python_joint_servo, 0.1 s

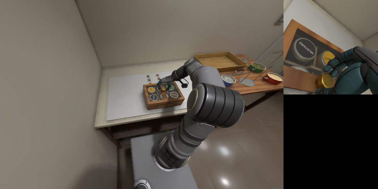R joints 53 6 25 109 37 70 -105, 409 -73 115, 1 0 -100, 46 89 1, 33, tips 12 17 104, 21 62 106, 5 62 106. Torso joints 460. Base. Camera 14 145 586, 62 -11 -78, -18 -98 0
arm.servo_j([0.928, 0.100, 0.439, 1.900, 0.652, 1.230, -1.840])
arm.gripper.move(0.033)
arm.move_thumb(0.012, 0.017, 0.104)
arm.move_index(0.021, 0.062, 0.106)
arm.move_middle(0.005, 0.062, 0.106)
torso.move(0.460)
base.move(0.000, 0.000, 0.000)

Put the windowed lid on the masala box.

arm.servo_j([0.927, 0.094, 0.439, 1.887, 0.651, 1.245, -1.829])
arm.move_thumb(0.013, 0.016, 0.104)
